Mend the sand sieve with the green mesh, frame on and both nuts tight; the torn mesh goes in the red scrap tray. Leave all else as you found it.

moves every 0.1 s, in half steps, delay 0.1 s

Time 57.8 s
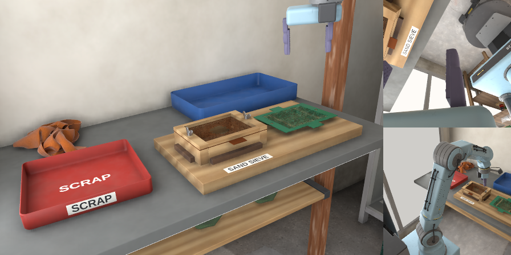C524 R572538433508599508595495470072e606459363

hold
R489506504502494502500
R470514512505486505500
R445524522510476508500
R426530530516466509500
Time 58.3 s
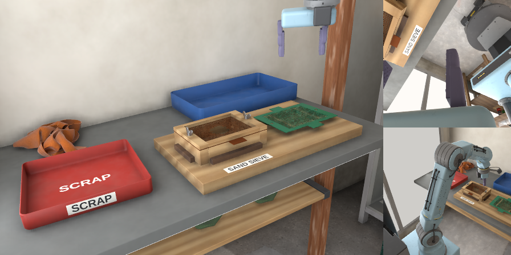C524 R569539434506599510597497474072e606460364

R415536534520460511500
R411536537522460510500
R409538537524458508500
R409538537526458508500
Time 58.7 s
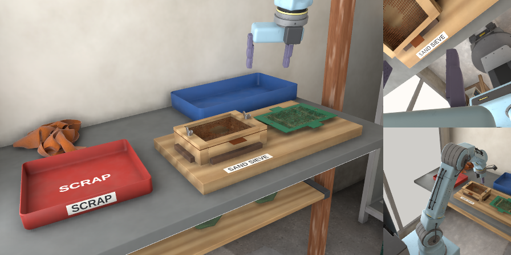C524 R549548443493597525600506505072e602464372

R411536537525460506500
R415534534525462504500
R430528527521470504500
R451520519517478503500
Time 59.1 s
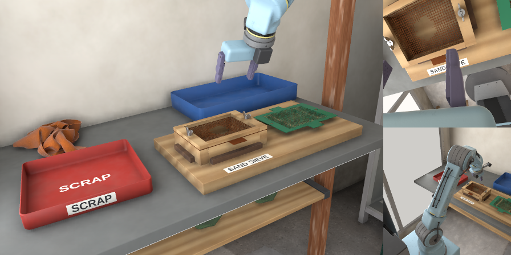C524 R530555450481590538594505535072e594470381

R474510513511488502500
R489504506
R498500500502498500500
hold
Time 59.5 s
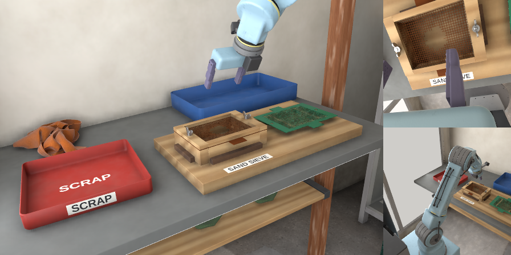C524 R525557453477588542591504542072e590473384

R500500500500500500460
R503502504493514505460
R503508504484536513460
R505516505477558518466
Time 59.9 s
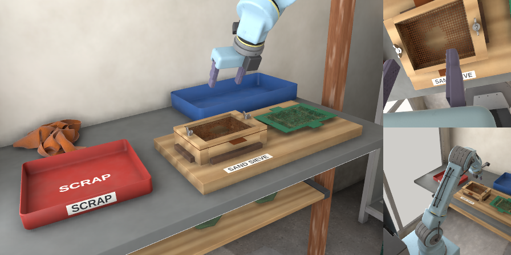C524 R526558453477588541592505539061e590473384

R507520507472574523500
R508520511468586524500
R508520509467590522500
R508522509469592520500
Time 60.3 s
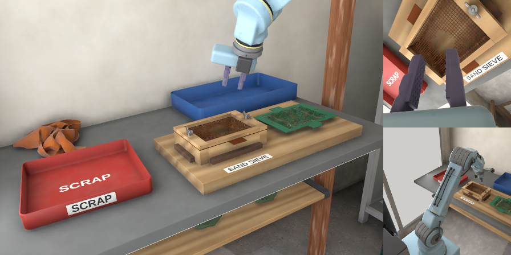C524 R527562454483593532594525475027e587475386

R508520509471590518500
R508520509472592515500
R506522509474594513500
R507522507475596509500
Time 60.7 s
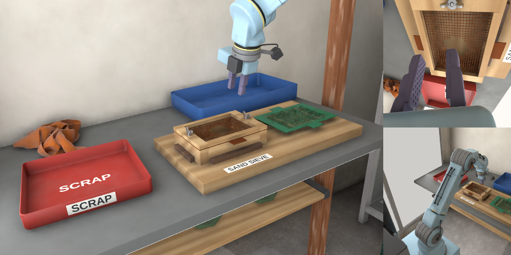C524 R529566456489597521551523417027e582480389

R508520509477594506500
R508520509480594504500
R508520509480596502500
R505520507481592497500
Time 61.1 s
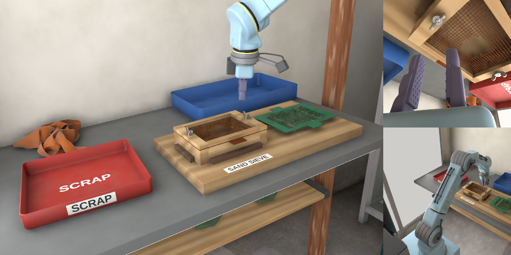C524 R531571458495599510482509402027e575485391

R505520507485584495500
R505524505489562496500
R505530503494534499500
R502526502498514498500
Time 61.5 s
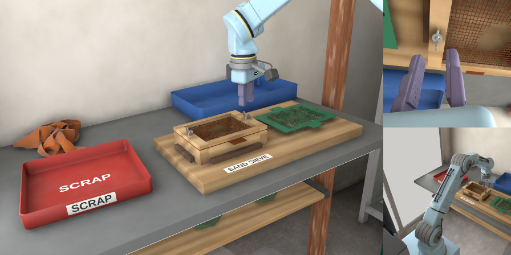C524 R532576460500600500434500425027e569491394

hold
hold
hold
R500502502
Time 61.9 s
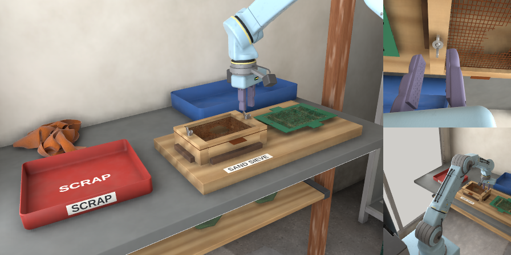C524 R532579460500600500431500428027e568493395

R503514504
R507528503
R504532501
R502528502500500500495
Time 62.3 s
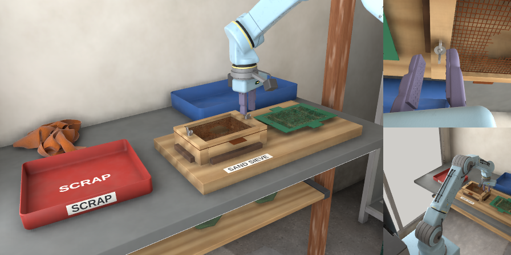C524 R533582460500600500431500427027e568494396

R502516502
R505506503
hold
hold
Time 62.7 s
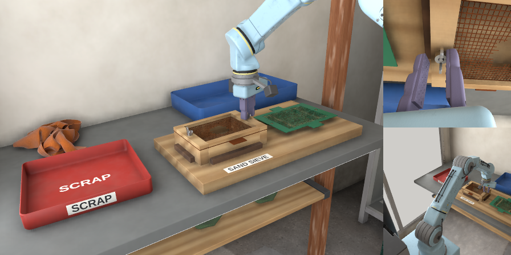C524 R533585460500600500431500427022e567496397

R502500502500500500478
hold
hold
hold
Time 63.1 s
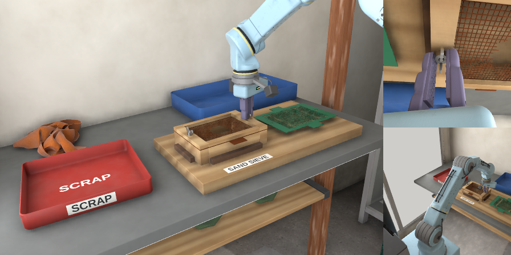C524 R533585460500600500431500427013e568496397

hold
hold
hold
hold
R502500502500478500500
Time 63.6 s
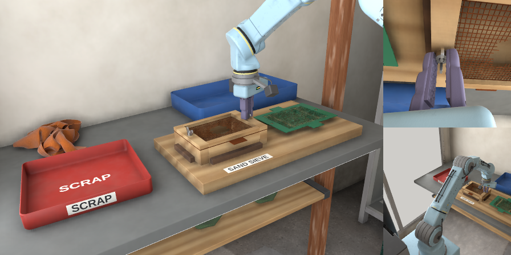C524 R533585461500600500431500427012e568496397

R504500499500454500500
R504500499500432500500
R506500499500416500500
R506500501500414502500
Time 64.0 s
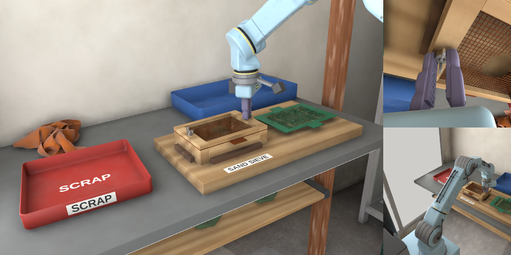C524 R534585460500600500464500407012e570495399

R506500501500424502500
R504500501500446500500
R504500501500470500531
R502500500500488500500
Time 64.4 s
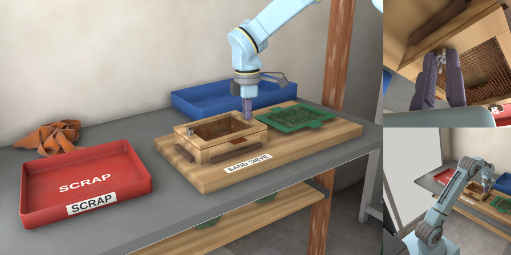C524 R534585460500600500511500401012e575495401

R502500500500496500500
hold
hold
hold
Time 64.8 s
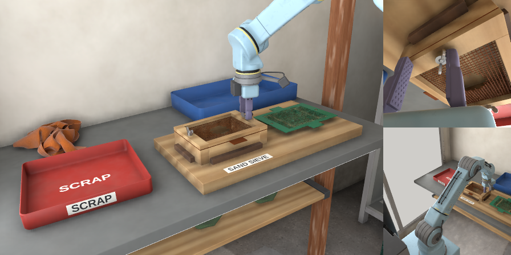C524 R535585460500600500515500401043e576495401

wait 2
R500494498
R504488497
R517488505500498500500
R530494517
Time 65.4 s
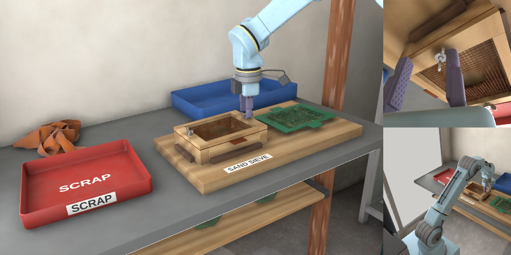C524 R535584460500600500515500401043e576494401

R522500531500496500500
R499500539
R476500533500496500500
R459500518
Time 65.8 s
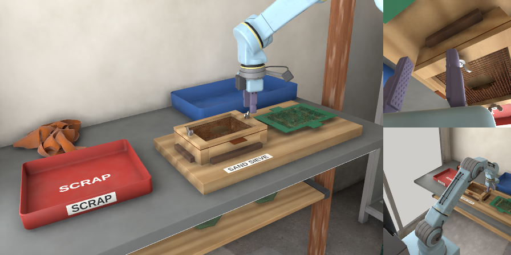C524 R538583467500600500517500401043e578496404

R452500494500496500500
R459500477
R479498461500496500500
R503498459
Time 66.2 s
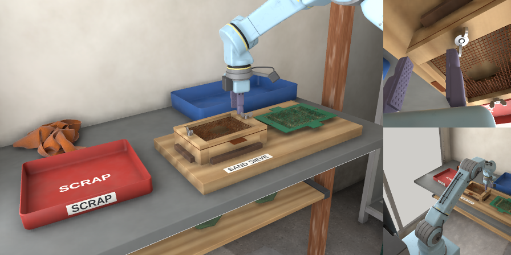C524 R529583465500600500520500402043e573500404

R527500469500496500500e513466479
R542500484
R546500506500496500500
R540500527
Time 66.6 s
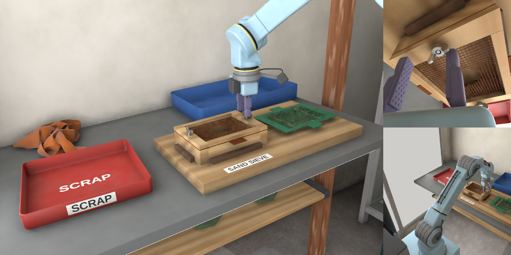C524 R535583459500600500522500403043e575493400

R519500539500496500500
R495500540
R473500531500496500500
R458500514
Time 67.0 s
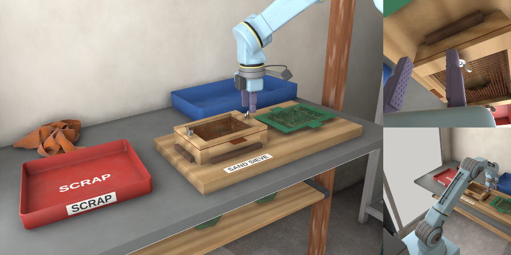C524 R538583467500600500525500403043e577496403

R453500490500496500500
R462500472
R483498462500496500500
R505498460
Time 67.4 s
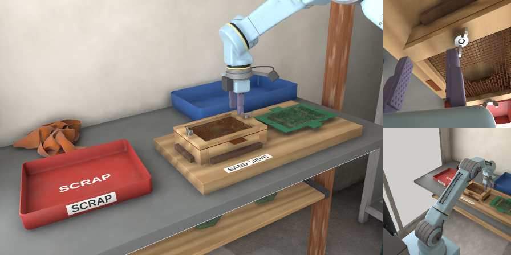C524 R529583464500600500528500404043e573500403

R528500473500498500500
R543500488500496500500
R547500510
R540500529500496500500
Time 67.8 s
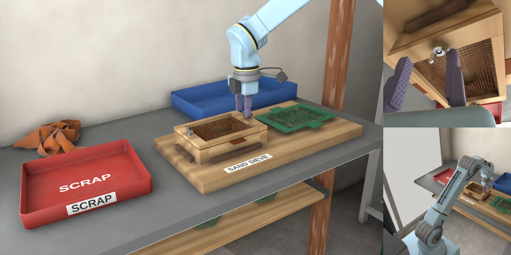C524 R534583459500600500530500405043e576494400

R517500540
R493500540500496500500
R469500528
R455500510500496500500
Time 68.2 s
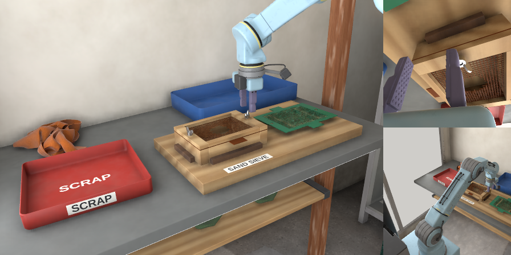C524 R538583466500600500532500405043e578497404

R455500488
R466500470500496500500
R487498460
R509498460500496500500
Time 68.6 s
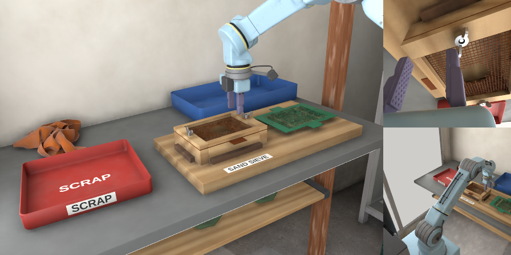C524 R529583464500600500535500406043e573500404

R530500474
R543500492500498500500
R543500514500496500500
R536500530500496500500
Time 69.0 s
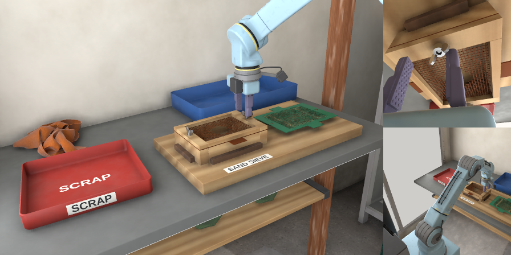C524 R535583459500600500537500407043e577493401

R513500540500498500500
R489500539500496500500
R468500526
R457500508500496500500
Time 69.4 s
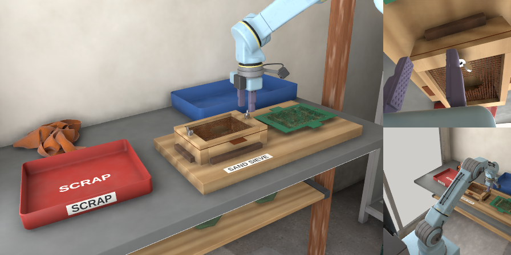C524 R537583467500600500540500408043e578497404

R456498484
R466500468500496500500
R489498461
R511500461500498500500
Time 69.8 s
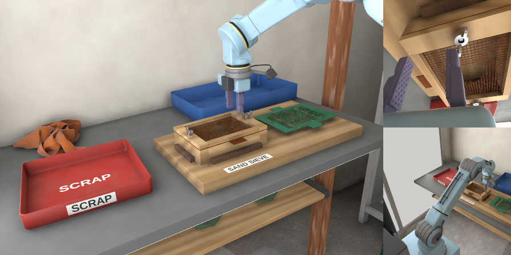C524 R529582463500600500543500410043e574499404

R533500478500496500500
R540502497500496500483
R530508507
R511512504500500500482
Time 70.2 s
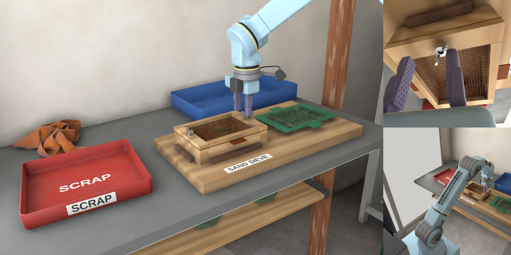C524 R535583460500600500545500410036e577494401

R496510503
R496504503
hold
R500500502
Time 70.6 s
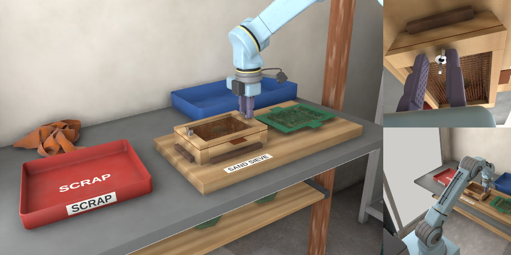C524 R535584460500600500545500410023e578494402

R498500502500500500478
hold
hold
R500500502
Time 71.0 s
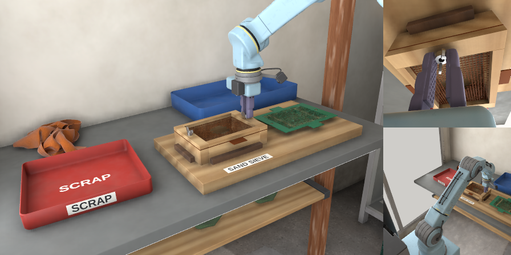C524 R535584460500600500545500410013e578495402

hold
hold
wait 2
R500498500
R500496500
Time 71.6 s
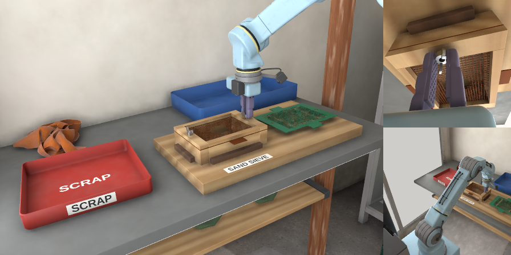C524 R535584460500600500545500410012e578495402

R500492500
R500488500
R500488500
hold
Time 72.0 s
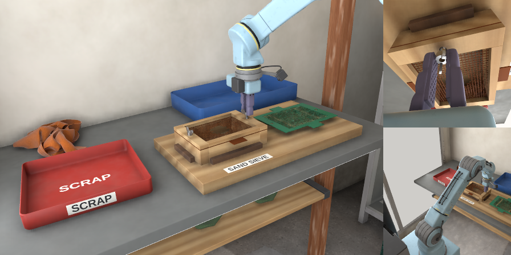C524 R535582461500600500545500410012e578494402

hold
hold
R503486493
R509472484
R524476463
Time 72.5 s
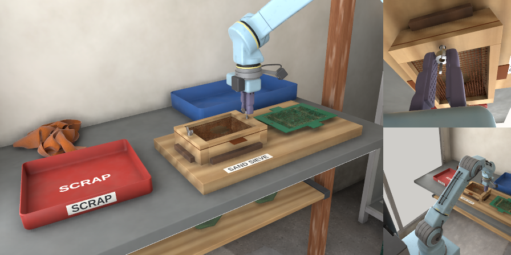C524 R535581460500600500545500410012e578493401

R538492440
R549498422
R550500420
R544508431
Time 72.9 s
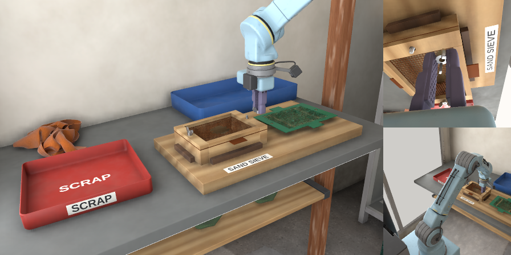C524 R542578448500600500545500410012e584482393

R533522447
R519546470
R508566488
R502572498
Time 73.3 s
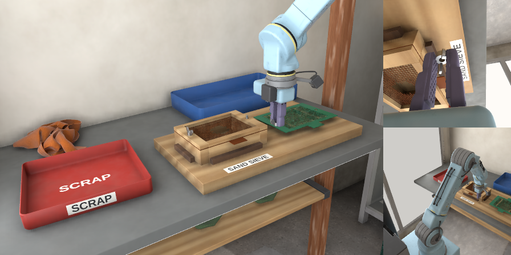C524 R549581437500600500545500411012e587477389

R500566500
R500548500
R500530500
R500512500
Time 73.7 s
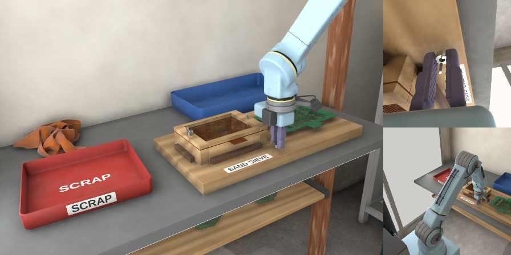C524 R550596436500600500545500410012e584484395

R500506500500500500515
hold
hold
hold
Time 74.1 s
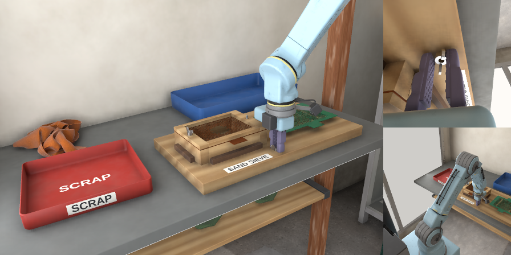C524 R550599436500600500545500410021e583485395

hold
hold
R502496498
R501490496
R501468496
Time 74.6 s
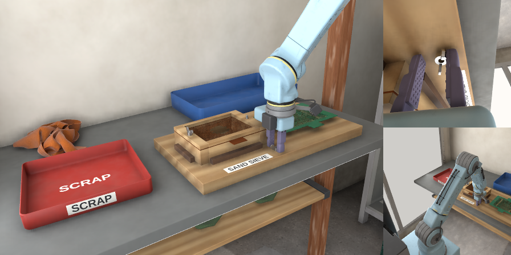C524 R550598436500600500545500410027e583484395

R500444498
R496426499500502500500
R488424500500508500500
R460440501500524500500
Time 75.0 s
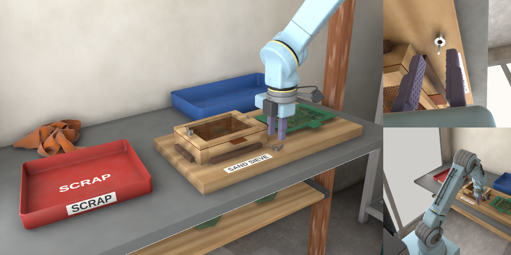C524 R550590435500600500544500410027e586479390

R427458503500544500500
R403478505500558498500
R395488505500564500500
R389492504500568500500
